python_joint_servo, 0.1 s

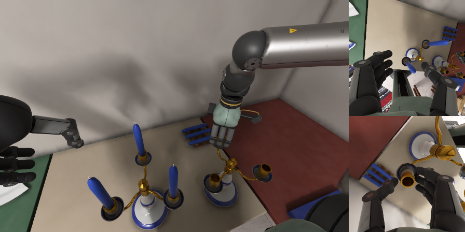R joints 145 55 -134 128 -76 25 13, 414 -301 211, 0 1 -100, -78 62 1, 38, tips 0 -29 145, 23 27 146, 0 27 147, -23 27 146. L joints 156 43 -95 136 -73 43 -70, 351 121 401, 32 -13 -94, 9 -98 17, 64, tips 0 42 145, 23 -40 147, 0 -40 147, -23 -40 147. Torso joints 685. Base. Camera 133 -29 620, 71 -25 -66, -34 -94 0
right.servo_j([2.530, 0.966, -2.341, 2.232, -1.319, 0.437, 0.220])
right.gripper.move(0.038)
right.move_thumb(0.000, -0.029, 0.145)
right.move_index(0.023, 0.027, 0.146)
right.move_middle(0.000, 0.027, 0.147)
right.move_ring(-0.023, 0.027, 0.146)
left.servo_j([2.727, 0.752, -1.657, 2.382, -1.276, 0.745, -1.227])
left.gripper.move(0.064)
left.move_thumb(0.000, 0.042, 0.145)
left.move_index(0.023, -0.040, 0.147)
left.move_middle(0.000, -0.040, 0.147)
left.move_ring(-0.023, -0.040, 0.147)
torso.move(0.685)
base.move(0.000, 0.000, 0.000)

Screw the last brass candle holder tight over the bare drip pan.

right.servo_j([2.527, 0.964, -2.331, 2.244, -1.318, 0.433, -0.242])
left.move_middle(0.000, -0.041, 0.147)
left.move_ring(-0.023, -0.039, 0.147)
